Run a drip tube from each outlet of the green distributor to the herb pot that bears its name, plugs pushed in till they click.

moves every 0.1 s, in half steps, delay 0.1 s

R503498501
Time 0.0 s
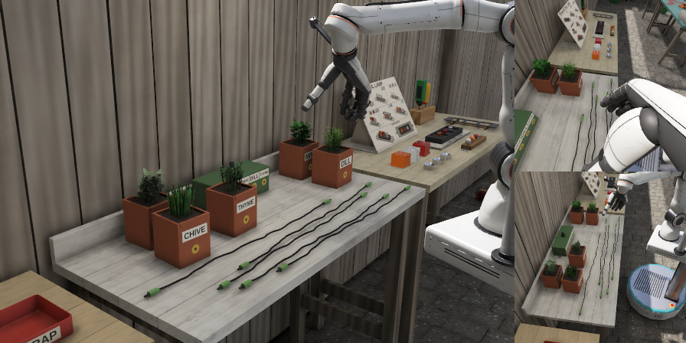C519 R554592651458589520577523560136t521485675i530648677m506649678r482650673l460647646e660528599

R490512487508496502500t500504501i500498501m500499500r500497500l500498501
R470532465520492507500t500518505i500491503m500495501
R456548450528488509500t500507502i500495501m500496500r500498500
R453552444531486509500t500496499i500503499m500499500
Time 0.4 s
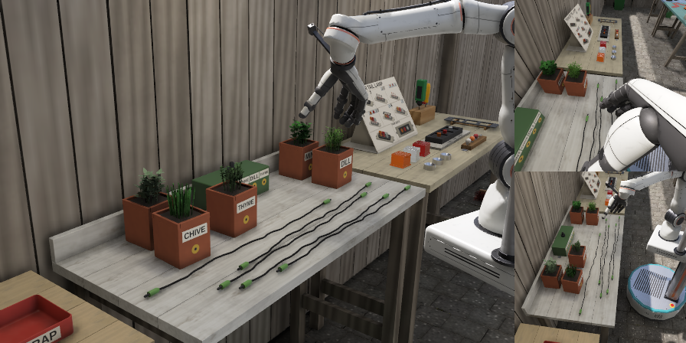C519 R549596647455585526574519565127t521495678i530641679m506646678r482647673l460645647e659528598

R455550448528486509500i500507498
R455550448528486509500
R453550449528486509500
R453550449529486510500
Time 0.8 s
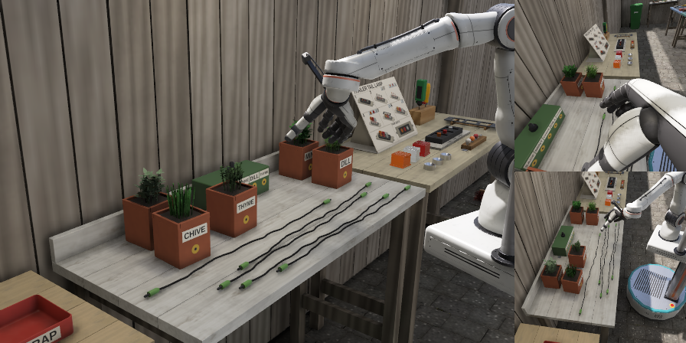C519 R537607635447574540566507575136t521487676i530646678m506646678r482647673l460645647e652530595

R468536463521490508500
R487518482509494504500
hold
hold
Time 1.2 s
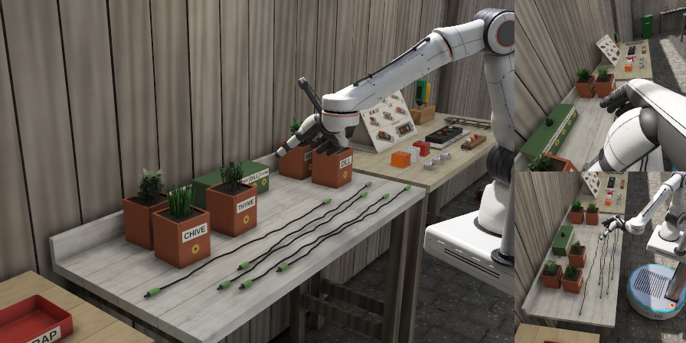C519 R531613629441566546561499579136t521487676i530646678m506646678r482647673l460645647e644532591

hold
hold
hold
R504496502
hold
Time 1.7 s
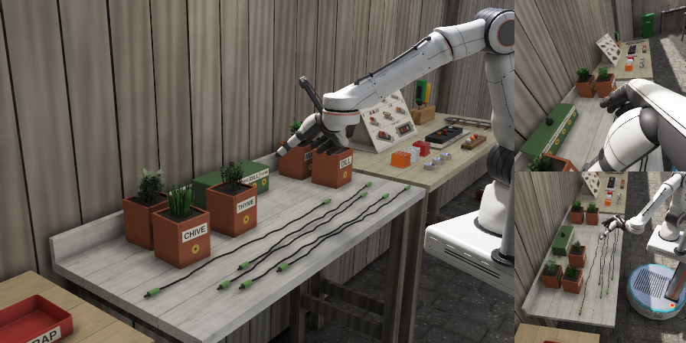C519 R531613629441567545561500579136t521487676i530646678m506646678r482647673l460645647e644532591

hold
hold
B501501500
B505509500
B511523500
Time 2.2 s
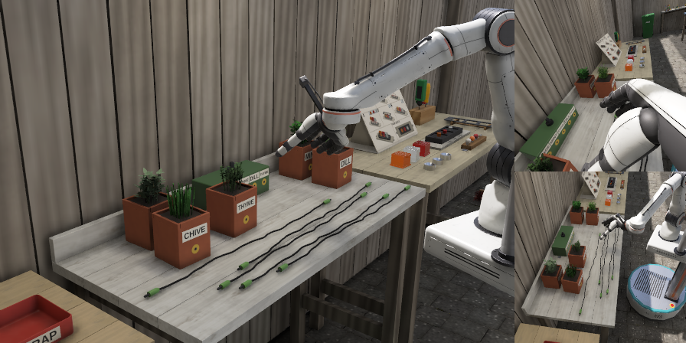C519 R531613629441567545561500579136t521487676i530646678m506646678r482647673l460645647e645532591

B518537500
B522544500
B522545501
B520540501
